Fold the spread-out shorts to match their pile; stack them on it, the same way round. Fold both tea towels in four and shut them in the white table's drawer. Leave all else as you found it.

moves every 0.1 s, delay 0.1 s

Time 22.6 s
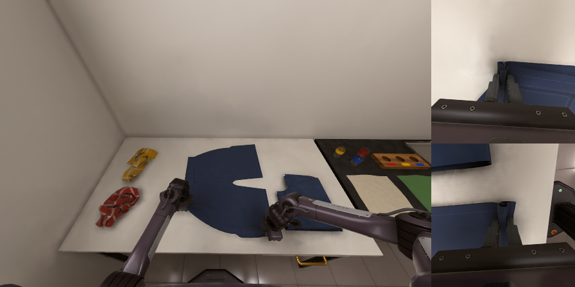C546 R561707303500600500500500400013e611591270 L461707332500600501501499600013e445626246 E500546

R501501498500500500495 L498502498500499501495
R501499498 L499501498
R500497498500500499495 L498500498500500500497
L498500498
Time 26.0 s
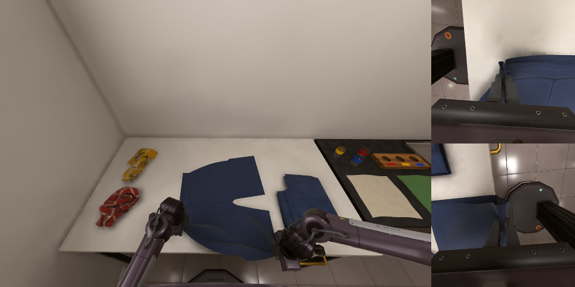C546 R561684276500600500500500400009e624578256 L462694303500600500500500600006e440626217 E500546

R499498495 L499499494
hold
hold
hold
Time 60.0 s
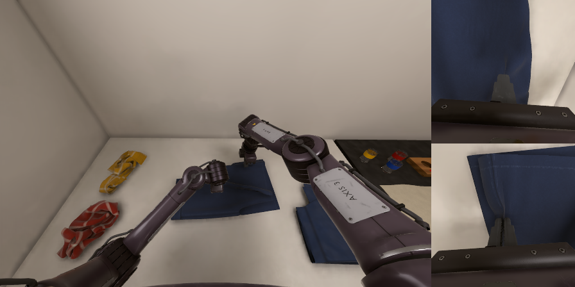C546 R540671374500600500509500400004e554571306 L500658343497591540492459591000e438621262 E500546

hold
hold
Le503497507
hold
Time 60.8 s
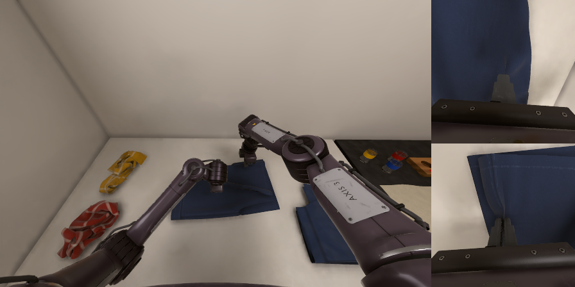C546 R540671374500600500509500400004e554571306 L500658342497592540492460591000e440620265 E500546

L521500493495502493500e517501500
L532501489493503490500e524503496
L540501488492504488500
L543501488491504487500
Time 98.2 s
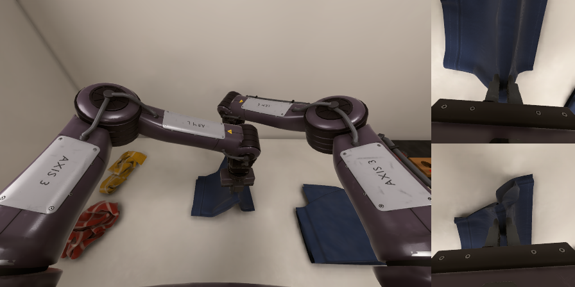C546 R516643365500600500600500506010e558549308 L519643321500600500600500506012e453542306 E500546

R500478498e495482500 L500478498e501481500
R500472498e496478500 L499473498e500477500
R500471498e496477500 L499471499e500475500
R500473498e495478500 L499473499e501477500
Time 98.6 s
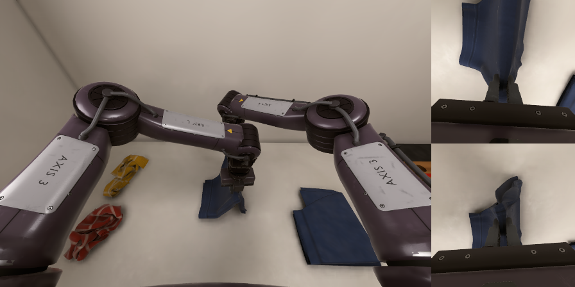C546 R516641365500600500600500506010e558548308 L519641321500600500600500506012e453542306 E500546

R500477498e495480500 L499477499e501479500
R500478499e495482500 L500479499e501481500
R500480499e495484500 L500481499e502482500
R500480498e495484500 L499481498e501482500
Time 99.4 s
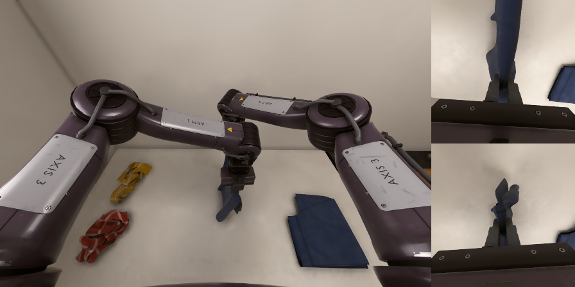C546 R516640366500600500600500506010e558547308 L519640321500600500600500506012e453540306 E500546

R500485498e494488500 L500485498e501487501
R500484498e495486501 L499484499e502485501
R500485498e494486501 L499485499e502484501
R500491498e494493500 L499491498e503489500
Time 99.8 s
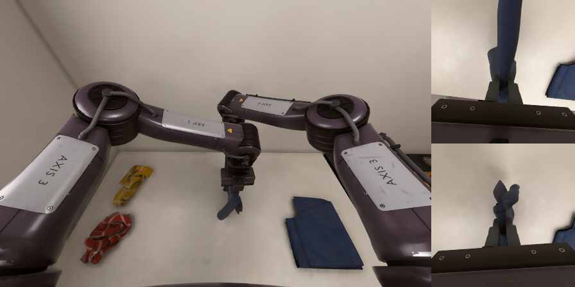C546 R516642366500600500600500506010e558548308 L519642321500600500600500506012e453542306 E500546

R500497497 Le501498500
hold
hold
hold
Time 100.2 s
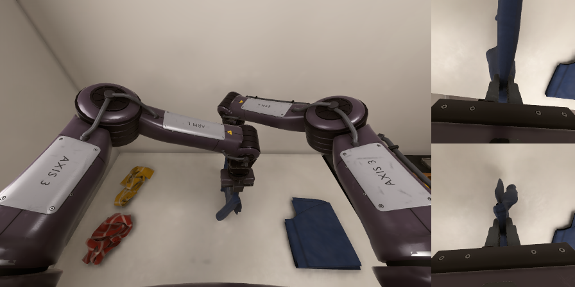C546 R516643365500600500600500506010e558548308 L519643321500600500600500506012e453541306 E500546

hold
hold
hold
hold
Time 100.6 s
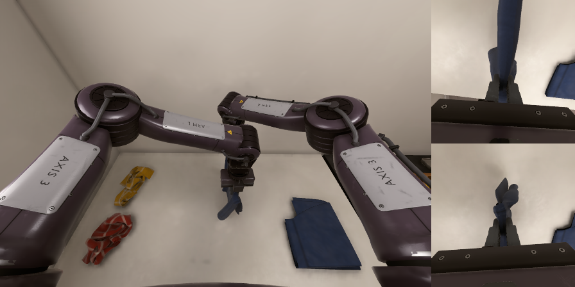C546 R516643365500600500600500506010e558548308 L519643321500600500600500506012e453541306 E500546

hold
B497495500
B492485500
B486475500
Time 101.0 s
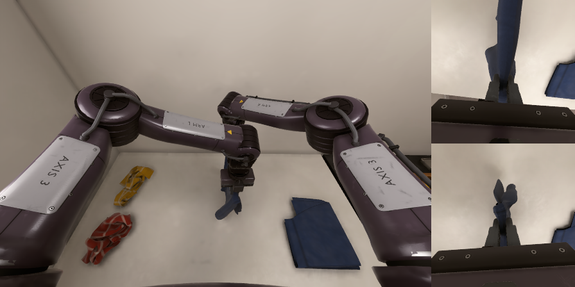C546 R517643365500600499600500506010e559548308 L519643321500600500600500506012e454541305 E500546

B480466500
B475457499
B472450499
L502498498 B470447500
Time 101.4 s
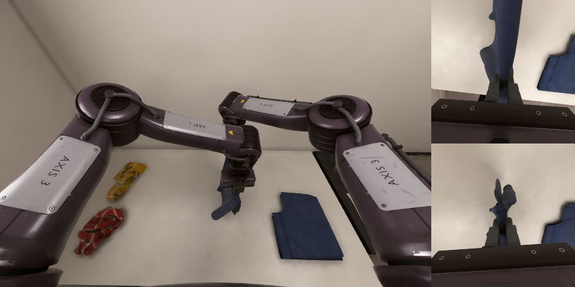C546 R518642365500600500600500506010e561547307 L520643320500600500600500506012e455541305 E500546

B469445500
B469445500
B470446500
B472450499
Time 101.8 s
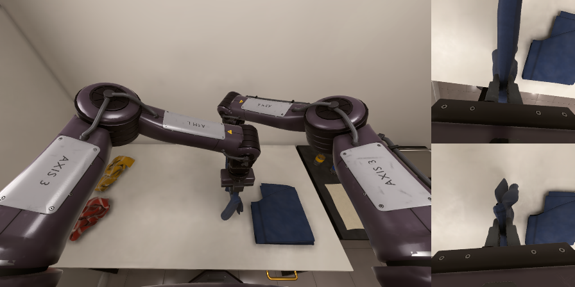C546 R516642365500600500600500506010e555548310 L519643321500600500600500506012e450541307 E500546

B474455499
B478462500
B483470500
B489480500
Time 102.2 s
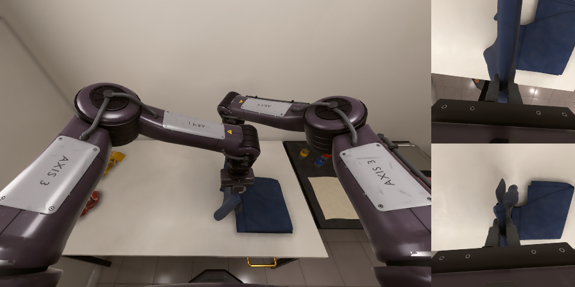C546 R516642366500600500600500506010e554548310 L518643322500600500600500506012e450541308 E500546

B494490500
hold
hold
hold
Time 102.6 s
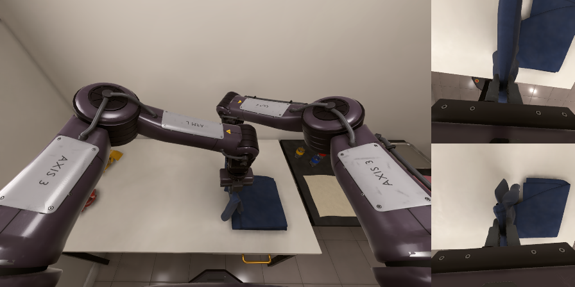C546 R516643366500600500600500506010e556548308 L518643322500600500600500506012e452541306 E500546

hold
hold
R502498497 L501499497
hold
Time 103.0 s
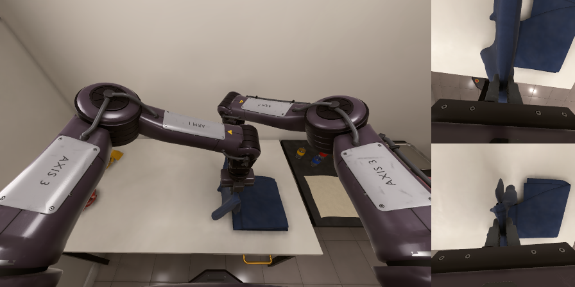C546 R517643365500600500600500506010e559548308 L519643321500600500600500506012e454541305 E500546

hold
L498499500
hold
hold
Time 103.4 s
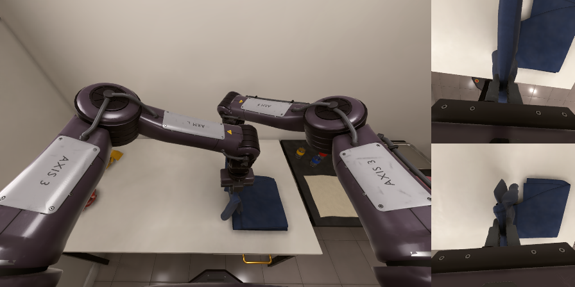C546 R516643366500600500600500506010e558548308 L518643322500600500600500506012e453541306 E500546

hold
hold
hold
hold
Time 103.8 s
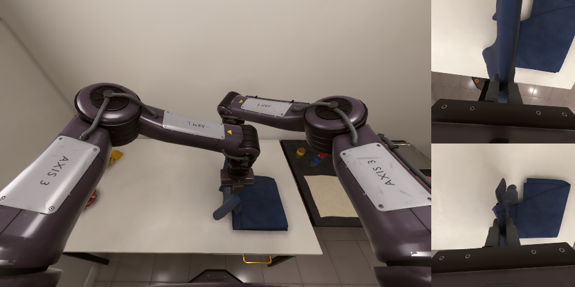C546 R516642366500600500600500506010e558548308 L518643321500600500600500506012e453541306 E500546

hold
hold
hold
hold
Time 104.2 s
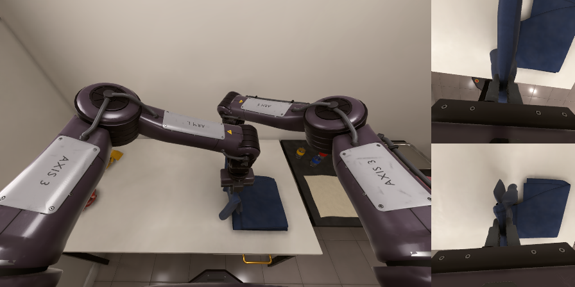C546 R516643366500600500600500506010e558548308 L518643321500600500600500506012e453541306 E500546

hold
hold
hold
hold
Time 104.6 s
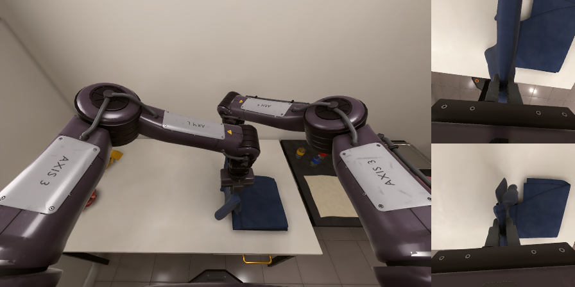C546 R516643366500600500600500506010e558548308 L518643321500600500600500506012e453541306 E500546

hold
hold
hold
hold
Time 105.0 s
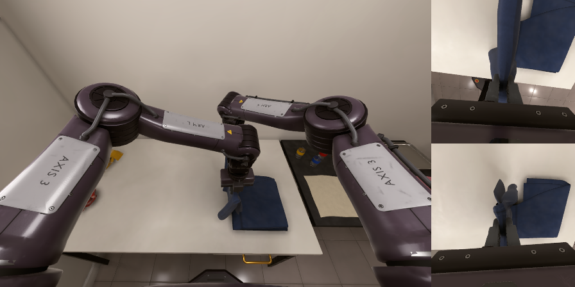C546 R516643366500600500600500506010e558548308 L518643321500600500600500506012e453541306 E500546

hold
hold
hold
hold
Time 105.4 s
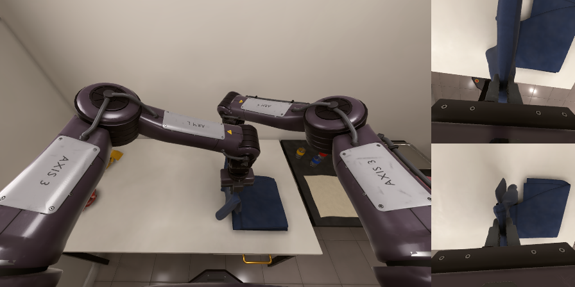C546 R516643366500600500600500506010e558548308 L518643321500600500600500506012e453541306 E500546

hold
hold
hold
hold
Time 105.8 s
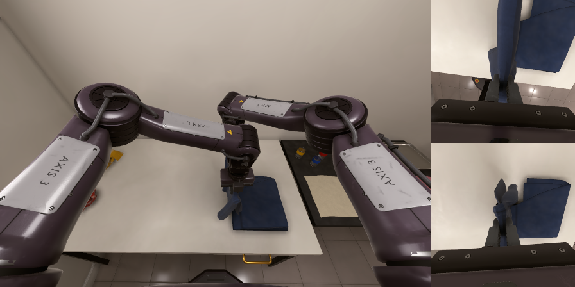C546 R516643366500600500600500506010e558548308 L518643321500600500600500506012e453541306 E500546

hold
hold
hold
hold
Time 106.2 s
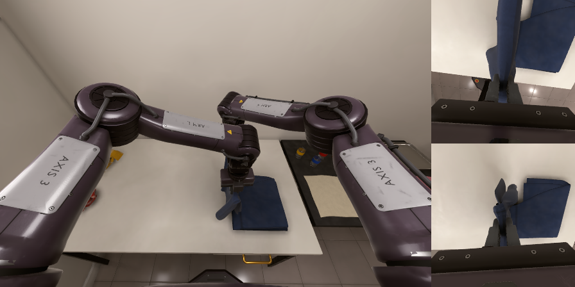C546 R516643366500600500600500506010e558548308 L518643321500600500600500506012e453541306 E500546

hold
hold
hold
hold
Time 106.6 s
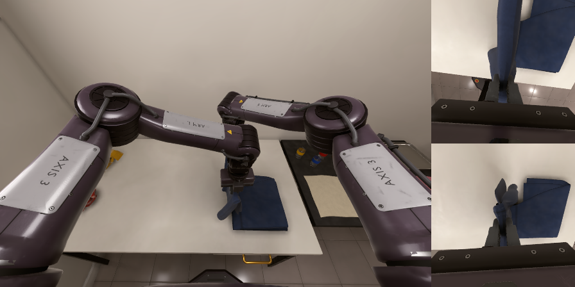C546 R516643366500600500600500506010e558548308 L518643321500600500600500506012e453541306 E500546

hold
hold
hold
hold
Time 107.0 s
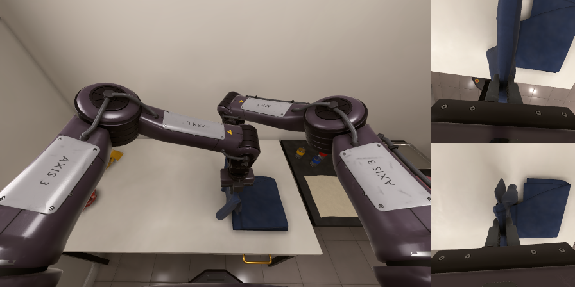C546 R516643366500600500600500506010e558548308 L518643321500600500600500506012e453541306 E500546

hold
hold
hold
hold
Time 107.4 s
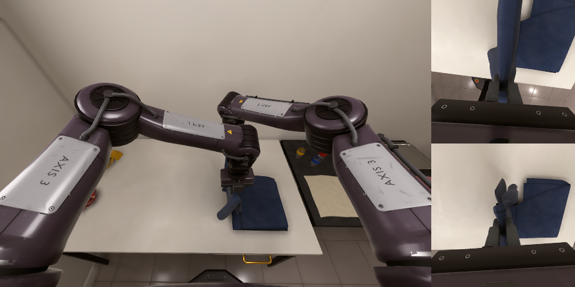C546 R516643366500600500600500506010e558548308 L518643321500600500600500506012e453541306 E500546

hold
hold
hold
hold
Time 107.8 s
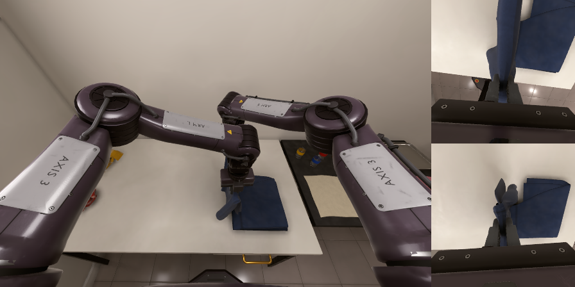C546 R516643366500600500600500506010e558548308 L518643321500600500600500506012e453541306 E500546

hold
hold
hold
hold
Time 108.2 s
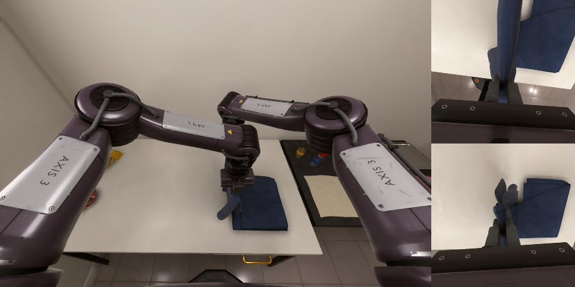C546 R516643366500600500600500506010e558548308 L518643321500600500600500506012e453541306 E500546

hold
hold
hold
hold
hold
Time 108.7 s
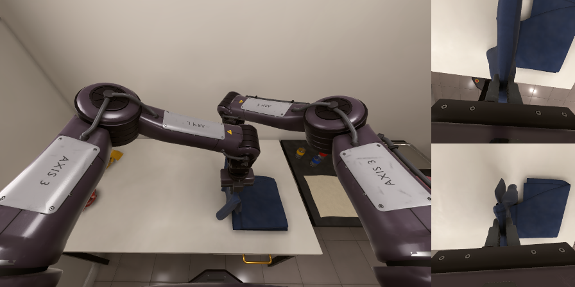C546 R516643366500600500600500506010e558548308 L518643321500600500600500506012e453541306 E500546

hold
hold
hold
hold
hold
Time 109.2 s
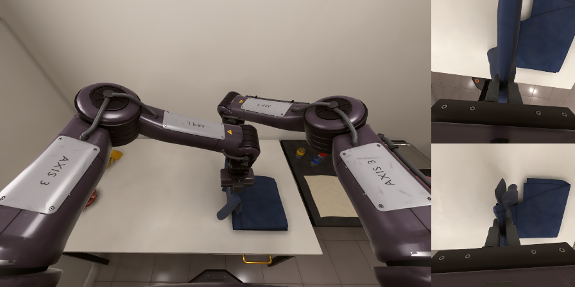C546 R516643366500600500600500506010e558548308 L518643321500600500600500506012e453541306 E500546

hold
hold
hold
R502501497 L501501498
R505503497 L504503498
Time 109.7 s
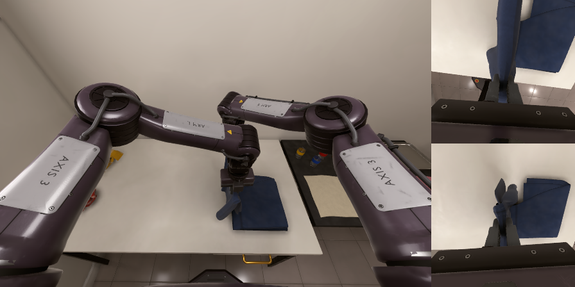C546 R516643366500600500600500506010e558548308 L519643321500600500600500506012e453541306 E500546

R508506498500501500500 L506506498500501500500
R511508498501502500500 L508508499500502500500
R511509498501502500500 L509509499500502500500
R511508498500502500500 L509509498
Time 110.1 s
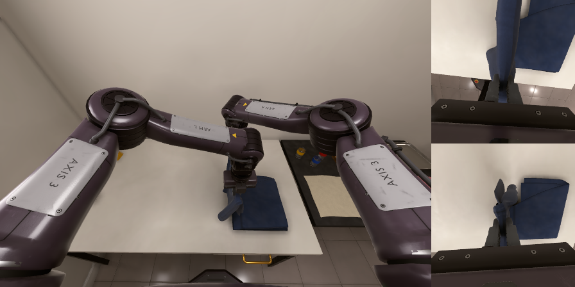C546 R520646365500600500600500505010e561549308 L522646321500600500600500504012e456543306 E500546

R510509498 L509509498501501500500
R510509498 L509509498
R510509497 L509509498
R510509497 L508509499
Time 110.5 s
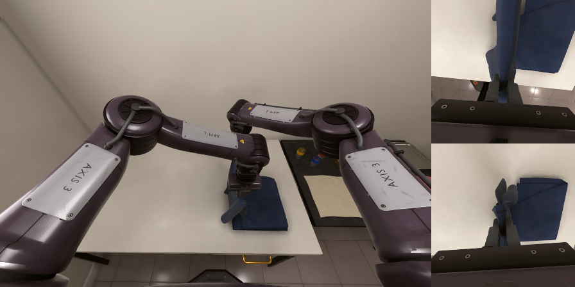C546 R524650365500600500600500503010e563551308 L525650321500600500600500503012e461546305 E500546

R509510498 L508510498
R509510498 L508510498
R509510498 L509510498
R509510498 L509510498
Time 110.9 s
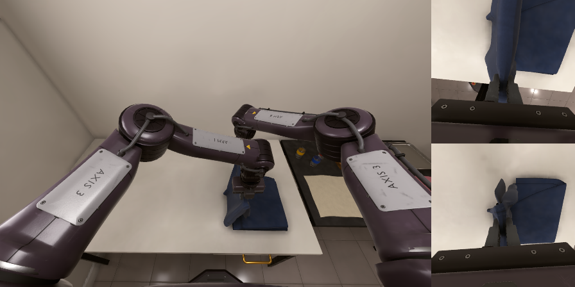C546 R529655365500600500600500503010e566554308 L530655321500600500600500503012e466550304 E500546

R509510497 L509510498
R508510497 L508510498
R506508498 L506508499e509514497
R504505498 L504506499e504514497
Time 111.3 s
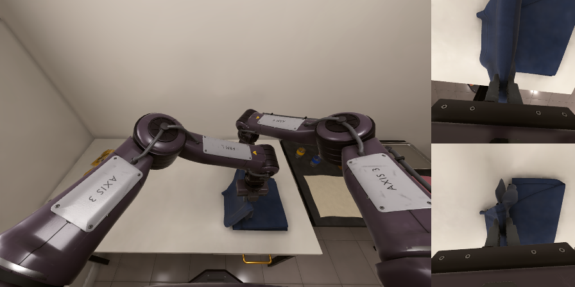C546 R533660365500600500600500503010e567556307 L534660321500600501600500503012e471554302 E500546

R501502498
hold
hold
hold
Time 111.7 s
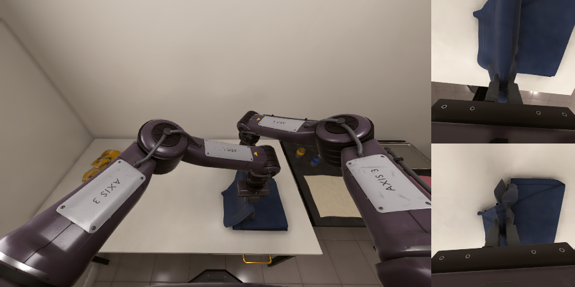C546 R534662365500600500600500503010e568557307 L535662321500600501600500503012e472557302 E500546

L499499498
hold
hold
R498498499 L498499499
hold
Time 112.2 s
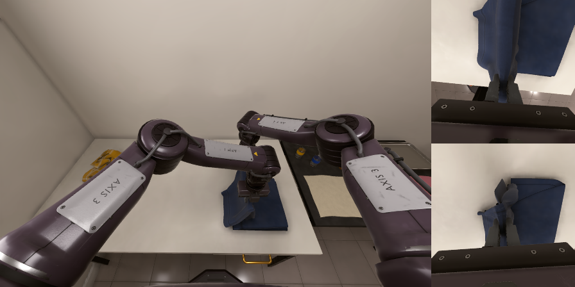C546 R534662365500600500600500503010e568557307 L535662321500600501600500503012e472557302 E500546

hold
L498499498
hold
hold
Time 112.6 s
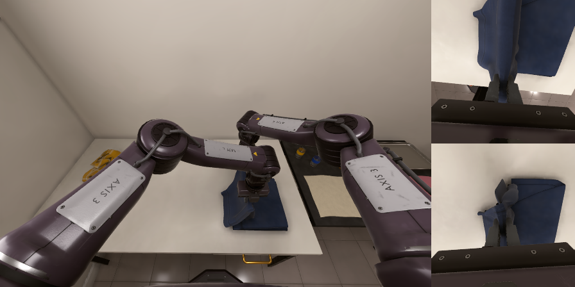C546 R534662365500600500600500503010e567557307 L535662321500600501600500503012e472557302 E500546

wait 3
R499498498e497502500 Le501503499
Re499504500 L499498499
hold
Re500507500 Le499504501
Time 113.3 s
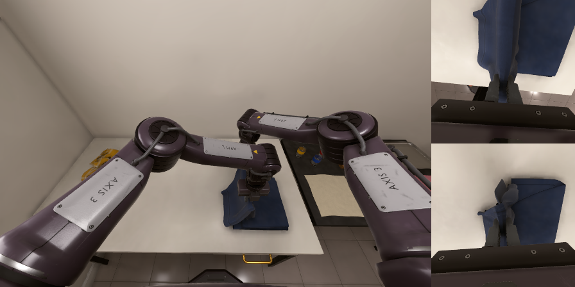C546 R534658365500600500600500503010e568554307 L535659321500600501600500503012e471555302 E500546

hold
Re500509500 Le498508501
Re501510500 Le497510501
Re501512499 L498499498e497511501
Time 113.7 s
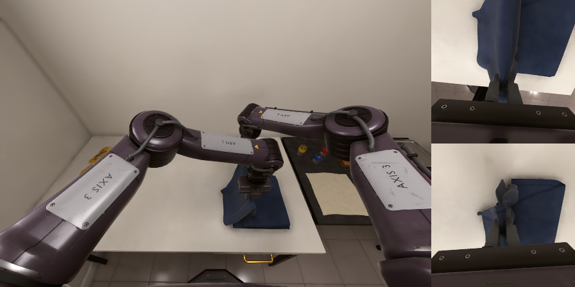C546 R534654365500600500600500503010e570552307 L535654321500600501600500503012e470553303 E500546

R499497499e501511499 Le497510501
Re500511499 Le498510500
Re499510500 Le500509499
Re498509499 Le500508500
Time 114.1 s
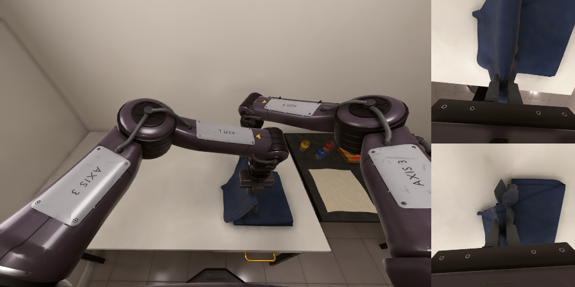C546 R534643365500600500600500503010e572545307 L535643321500600501600500503012e468546303 E500546

R499500498e498509500 Le500508500
Re497509500 L499500499e500507500
Re497506500 Le500506500
L499500498
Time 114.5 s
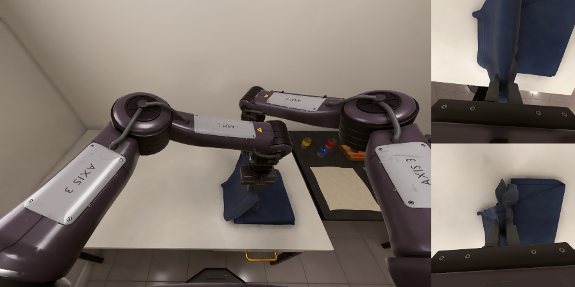C546 R534638365500600500600500503010e573543306 L535638321500600501600500503012e468543303 E500546

hold
hold
hold
hold
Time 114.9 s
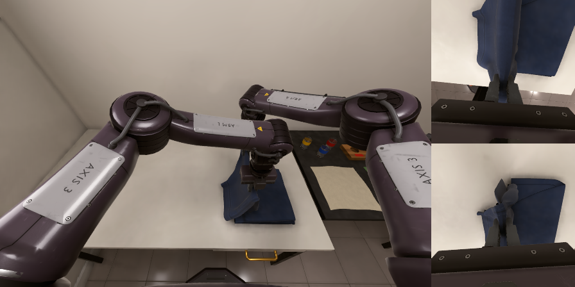C546 R534637365500600500600500503010e573543306 L535637321500600501600500503012e467544303 E500546

hold
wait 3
R498499498 L498499499
R497499498 L496499499 B501499500
R496499498 L495499498 B501497500
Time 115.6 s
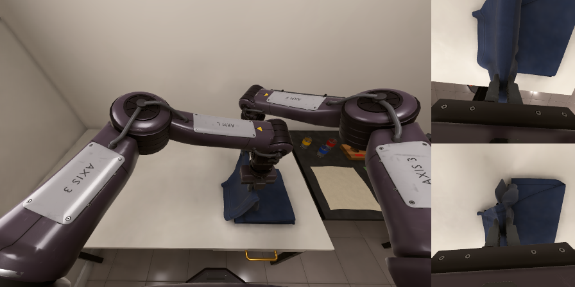C546 R533637365500600500600500503010e573543306 L535637321500600501600500503012e467544303 E500546

R494499498 L494499498 B501495500
R493499497 L493499497 B501493500
R493499497 L491499497 B501492500
R491499497 L490499497 B501491500
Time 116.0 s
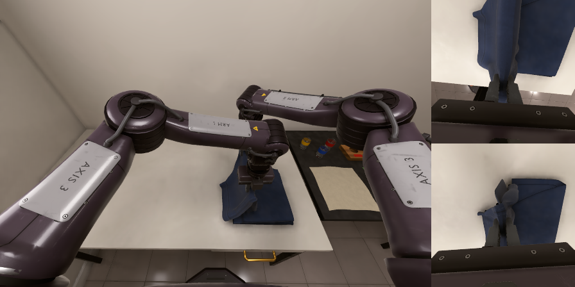C546 R531637365500600500600500503010e571543306 L533637321500600501600500503012e465543304 E500546

R489499496 L489499497 B502490500
R487499496 L487499497 B502489501
R486499497 L486500497 B502488501
R486499496 L485500497 B502487500
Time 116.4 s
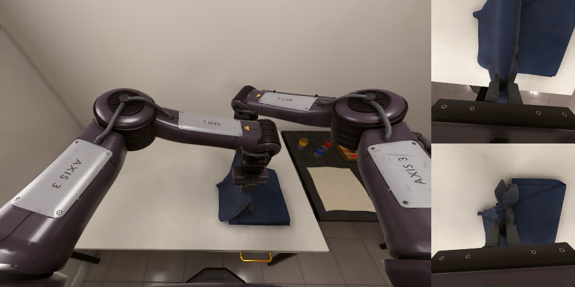C546 R526637364500600500600500503010e568543307 L528637320500600501600500503012e460543305 E500546

R485498496 L485499496 B502486500
R485498496 L485499496 B503485500
R484499496 L484499496 B503484500
R484499496 L483499496 B503484500
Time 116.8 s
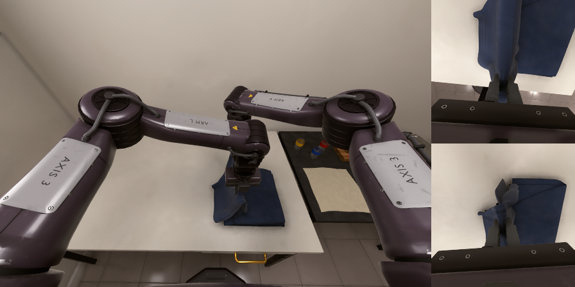C546 R520637363500600500600500503010e564544307 L521637319500600501600500503012e453543306 E500546

R483499496 L483499496 B502484500
R483499495 L483499496 B502484500
R483499495 L482499496 B503484500
R483499495 L483499496 B503484500
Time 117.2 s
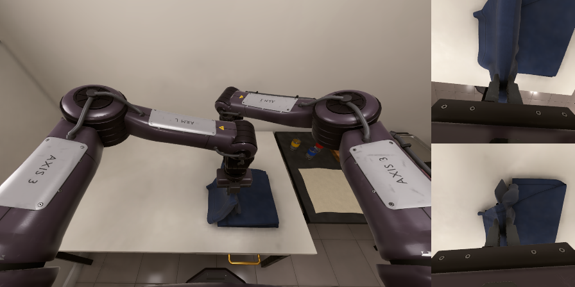C546 R514637362500600500600500503010e560545308 L515637318500600501600500503012e447542306 E500546

R484499496 L484500496 B503484500
R485499496 L484500496 B502485500
R485499496 L485499497e488495498 B502485500
R485499496 L485499496e489495498 B502486500
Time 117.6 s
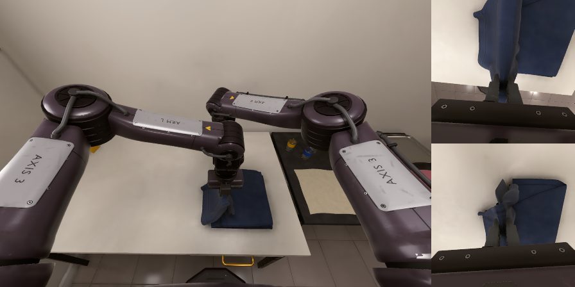C546 R506637360500600500600500503010e554545308 L507637316500600501600500503012e439542306 E500546

R487498496 L486499496e487500499 B502487500
R488499497 L487499497e488501499 B502488500
R488500496 L488500497 B502489501
R490499497 L490499497 B502490501
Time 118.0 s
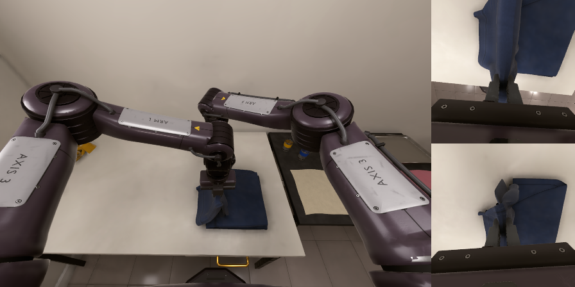C546 R501637360500600500600500503010e550546308 L502637316500600501600500503012e435540306 E500546

R492499497 L491499497 B502491500
R493499497 L492499497 B501492500
R494499497 L494499498 B501494500
R496499497 L495499498 B501495500
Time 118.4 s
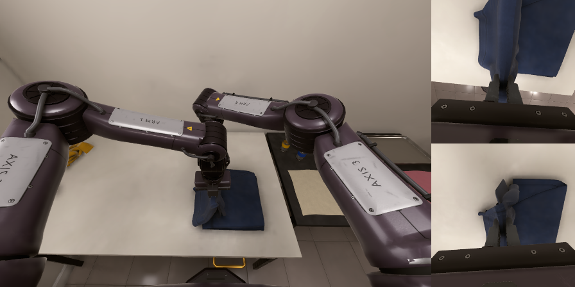C546 R496636359500600500600500503010e546546307 L498637315500600501600500503012e430540305 E500546

R497499497 L496499498 B501497500
B500498500
hold
hold
